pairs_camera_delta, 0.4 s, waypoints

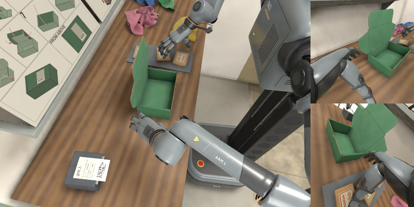R 106 -262 1015, -6 52 85, -90 35 -27, 96, tips 17 -30 112, 31 122 113, 6 124 114, -20 123 111. L -1 84 753, 22 12 97, 86 45 -25, 96, tips 17 31 111, 31 -123 112, 6 -123 114, -20 -124 110. Base. Camera 808, 2 -56 -83

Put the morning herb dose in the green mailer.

R: position x=+17 y=-10 z=+24 rotation rx=+0.8 ry=-10.6 rz=-13.6 thumb thumb_x=+0 thumb_y=+6 thumb_z=+4 index index_x=+0 index_y=-4 index_z=+4 middle middle_x=+0 middle_y=-3 middle_z=+2 ring ring_x=+0 ring_y=-5 ring_z=+3 | L: position x=+0 y=+0 z=+0 rotation rx=+0.0 ry=-0.1 rz=+0.0 thumb thumb_x=+0 thumb_y=-13 thumb_z=+7 index index_x=-2 index_y=+20 index_z=+12 middle middle_x=+0 middle_y=+20 middle_z=+11 ring ring_x=+2 ring_y=+20 ring_z=+11 | base forward=+0 left=+0 turn_left=+0.0
